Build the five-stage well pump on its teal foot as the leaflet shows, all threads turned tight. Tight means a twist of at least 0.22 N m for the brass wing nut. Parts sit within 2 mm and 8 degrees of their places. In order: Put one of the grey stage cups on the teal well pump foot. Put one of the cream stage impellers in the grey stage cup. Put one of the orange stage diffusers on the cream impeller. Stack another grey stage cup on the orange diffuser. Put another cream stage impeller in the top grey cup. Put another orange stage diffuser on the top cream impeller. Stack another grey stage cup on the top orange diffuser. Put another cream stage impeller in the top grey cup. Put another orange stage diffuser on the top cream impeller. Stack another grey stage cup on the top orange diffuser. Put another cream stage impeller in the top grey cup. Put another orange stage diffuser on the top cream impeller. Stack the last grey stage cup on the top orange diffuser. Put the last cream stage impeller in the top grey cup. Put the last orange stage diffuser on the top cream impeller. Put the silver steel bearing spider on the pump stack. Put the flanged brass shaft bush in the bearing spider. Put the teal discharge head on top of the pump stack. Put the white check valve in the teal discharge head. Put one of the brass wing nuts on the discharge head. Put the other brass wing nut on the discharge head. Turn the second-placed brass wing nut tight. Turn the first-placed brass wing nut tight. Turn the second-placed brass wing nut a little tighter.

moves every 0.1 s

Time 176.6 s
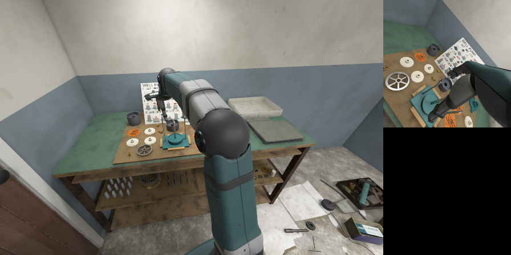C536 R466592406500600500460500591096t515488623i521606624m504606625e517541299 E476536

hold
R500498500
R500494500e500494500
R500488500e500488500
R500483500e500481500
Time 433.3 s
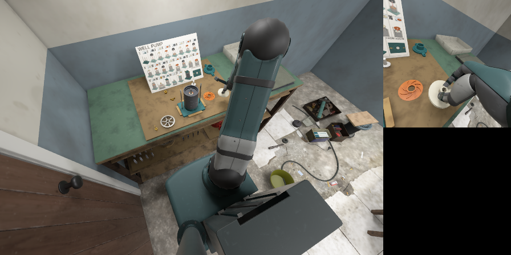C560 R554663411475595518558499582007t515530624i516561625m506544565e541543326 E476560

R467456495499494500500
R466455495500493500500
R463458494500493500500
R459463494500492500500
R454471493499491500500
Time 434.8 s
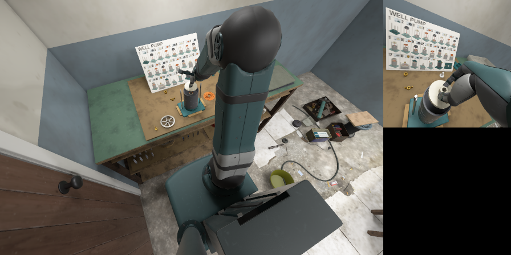C560 R501641402470595507523500597007t515530624i516560625m506544565e524531306 E476560

R500501500
hold
hold
R500500500
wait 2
R500504501500499499500
R500509501
R500512501500499499500
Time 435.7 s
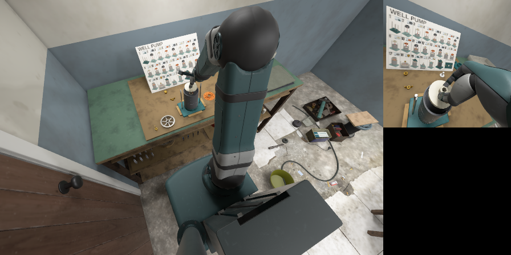C560 R501643402471595507522500598007t515530624i516560625m506544565e524532308 E476560

R500513501500499499500
R500513500
R500512500
R500509500
R500508500
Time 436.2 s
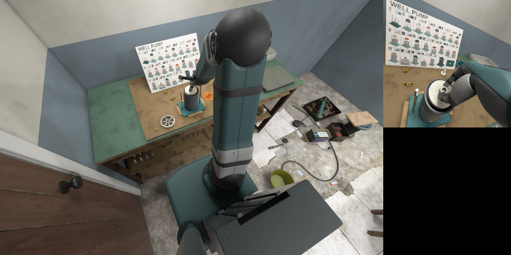C560 R501648403471596506521500598007t515530624i516560625m506544565e523534312 E476560

R500506500
R500505500
R500503500
hold
hold
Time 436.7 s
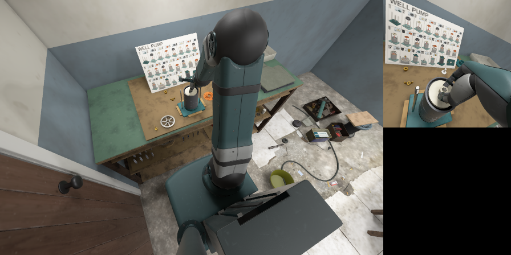C560 R501651403471596507521500598007t515530624i516560625m506544565e523535314 E476560

hold
R500502500
R500505500
R500506500
R500505500
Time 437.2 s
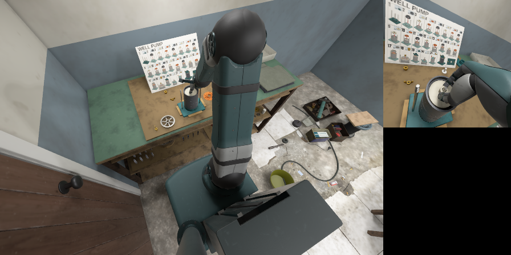C560 R501653403471596507521500598007t515530624i516560625m506544565e523535315 E476560

R500503500
hold
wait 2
Rt500503499i500497499
Rt499500500i500499500
Rt500498500i500502500
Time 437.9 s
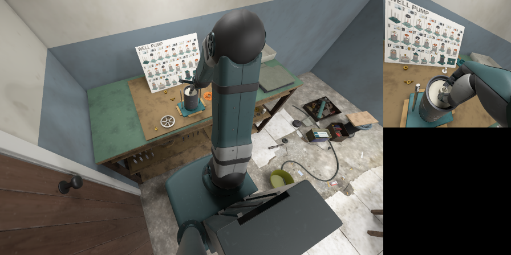C560 R501653403471596507521500598008t515529624i515561626m506544565e523536316 E476560

Rt500496500i500504500
Rt501494500i500508500m500500502
Rt500495500
Rt500499500m500499507
hold
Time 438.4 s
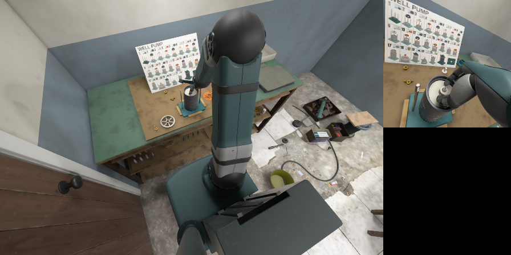C560 R501653403471596507521500598018t515524624i516569626m506544567e523536316 E476560

Rm500500505
Rm500500502
R500497500m500500502
R500493500m500500502
R500489500
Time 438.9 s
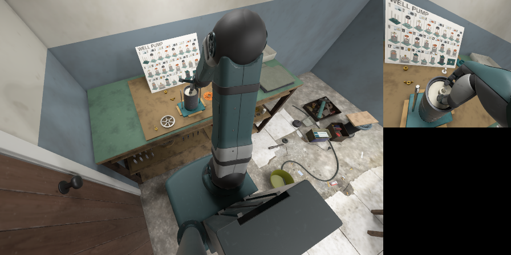C560 R501652403471596507521500598016t515525624i516569626m506543573e523535315 E476560

R500484500
R500484500m500500501
R500487500
R500492500
R500495500
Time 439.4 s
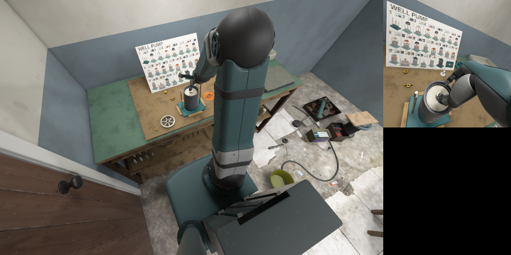C560 R501645403471596507521500598016t515525624i516569626m507543574e524533310 E476560

R500497500
hold
R500499500
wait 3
Rt500499501i500501500
Rt500491502i499510501
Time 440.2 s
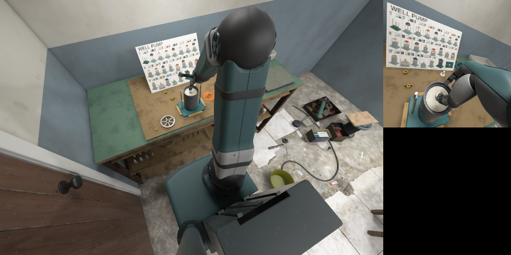C560 R501645403471596507521500598017t515525624i516570626m507543574e524533309 E476560

Rt500478502i499523501
Rt500470500i500531499
Rt500471497i500526497
Ri501515497
hold
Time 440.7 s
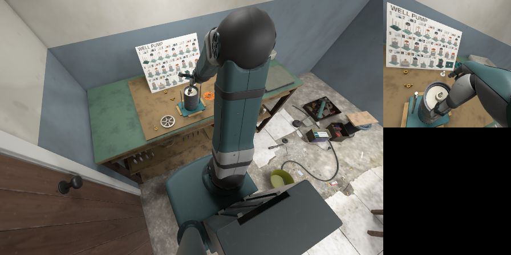C560 R501645403471596507521500598064t515493625i515602625m506543574e524533309 E476560

hold
hold
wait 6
R501500500t500502501i500499501
R503500502500498498500t500516501i499488501
R507500506500496496500
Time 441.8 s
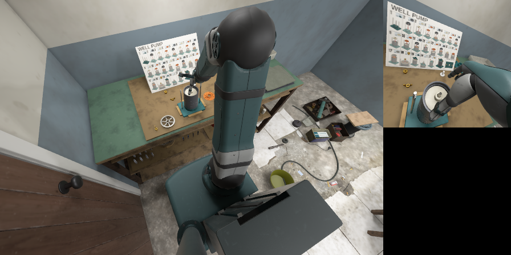C560 R502645403473596506519499598061t515494624i515597625m506543574e524533310 E476560

R513500511501494492500t501512501i500486496
R518499515502491490500t500506500i500488488
R521499517502490488500i501487483
R523500518502489487500t500499497i501490486
R523504518502488486500t501503495i501497493
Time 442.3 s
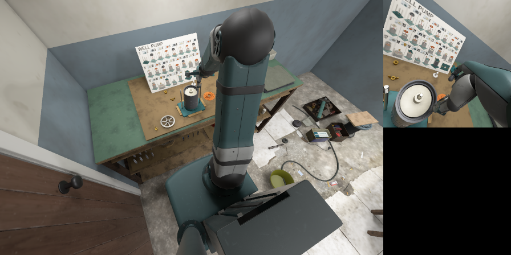C560 R512645411491599506502494600041t515504624i516577608m506543574e526535314 E476560

R523507519502488486500t501510488i500498498
R523511519501488486500t500512483
R523515518501488486500t500509487i500499500
R523519518501488487500t500504502i501494499m500500499
R523523518501488487500t499497503i500499500m499500500
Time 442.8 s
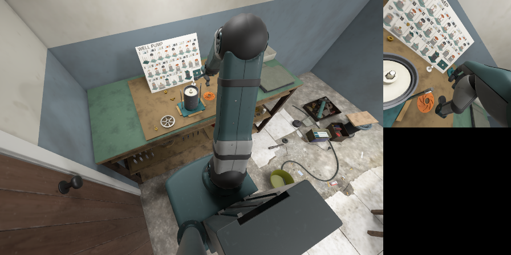C560 R525652421514599508479495598027t516517612i516574607m506543574e528540324 E476560

R522529517501488487500t499501498i500498499
R521535516501489488500t500508493i501495498m500500498
R517542513501491490500t501502494i500502500m501500500
R513547510501493492500t500498501i500501501
R508549506501495495500t500497499i499505501m500500501
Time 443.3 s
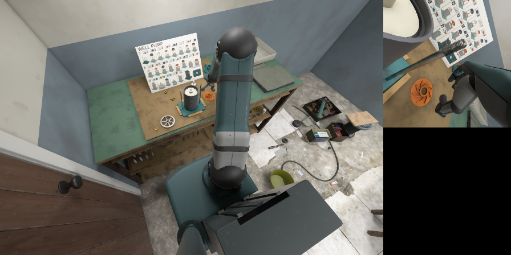C560 R534673428530594513462499593026t516518608i517574607m507543574e531553338 E476560

R504545503
R502533501500499499500
R501520500i500501500
R500510499
R500505500
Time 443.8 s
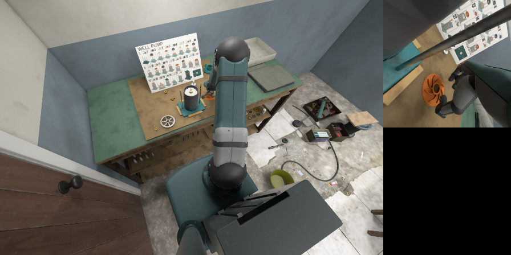C560 R535686428532594513461500592027t516518606i516576607m506543574e531562346 E476560

R500502500
R500501500
hold
hold
R500505500
R500511499
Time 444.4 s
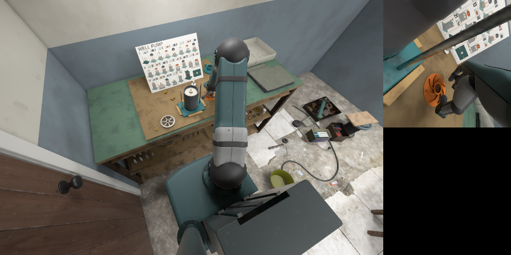C560 R535688428532594513461500592027t516518606i516576607m506543574e531563347 E476560

R500514499
R500514500
R500512500
R500509500
R500505500
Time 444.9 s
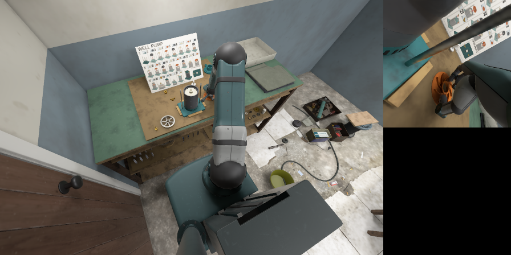C560 R535693428532594513461500592027t516518606i516576607m506543574e531568349 E476560

hold
Ri500500501
hold
Rt501505500i501496501
hold
Ri501495500
Ri500495500
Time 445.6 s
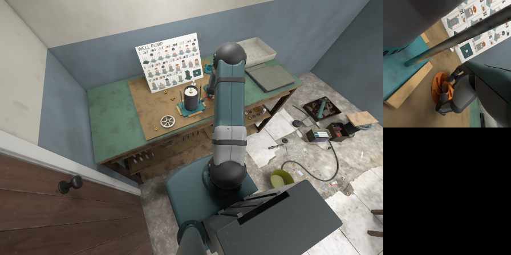C560 R535693428532594514461500592021t517522606i517574607m506543574e531568350 E476560

Rt500501500i500495500
Rt500501500i501495500
Rt499496500
Ri500495500
Ri500496500
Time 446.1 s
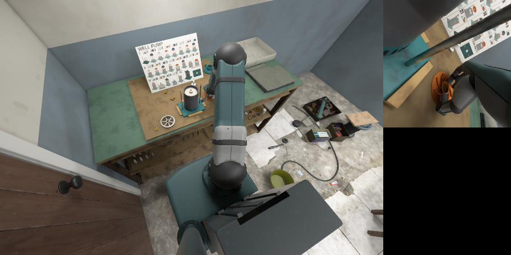C560 R535693428532594514461500592020t516521606i517568607m506543574e531568350 E476560

Ri501496501
Rt500501500i500499500
Rt500503499i500498499m500500498
Rm500500497
Rt500503499i500497499m500500497
Ri500498500m500500497
Rt501502500m500500497
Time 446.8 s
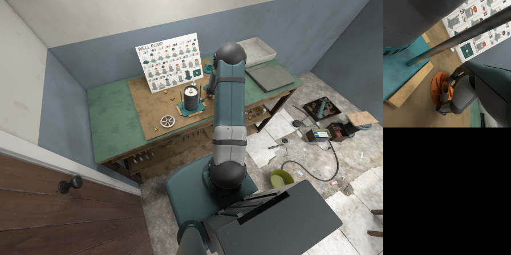C560 R535694428532594513461500592017t516522606i518565606m506543571e531568350 E476560

Rm500500497
R500501500i500498500m500500497
Rm500501498
Rt500501500
hold
R500500500
R500493500
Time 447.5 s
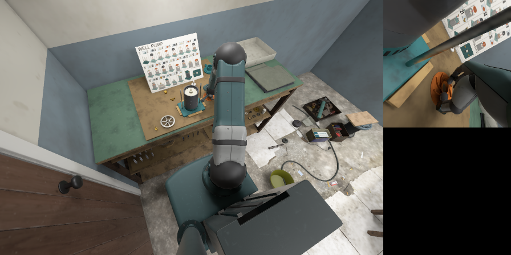C560 R535693428532594513461500592016t517523606i518565607m506544567e531568350 E476560

R499484500
R495469500500499500500i501497500
R490458500500498500500m500500501
R485451500500497500500
R482449500500497500500
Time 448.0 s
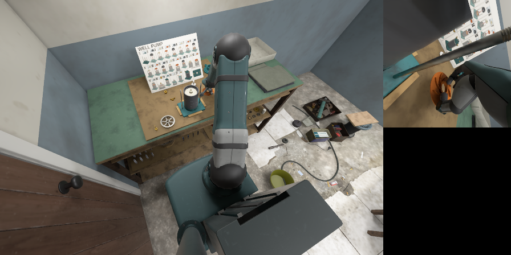C560 R531677428531594514459500591016t517523606i518565608m506544567e529557342 E476560

R481448500500497500500
R480449499500496500500
R479450498500496500500
R478451496500496500500
R475456486499495500500
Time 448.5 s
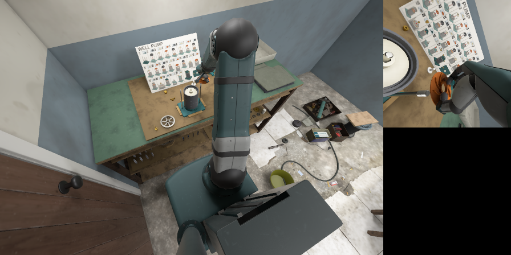C560 R521651427530594517453499588016t517523606i518564608m506544567e526543328 E476560

R472464475499494500500
R470477465500494500500
R470488459500493500500
R472500458500493500500
R475507461499494500500
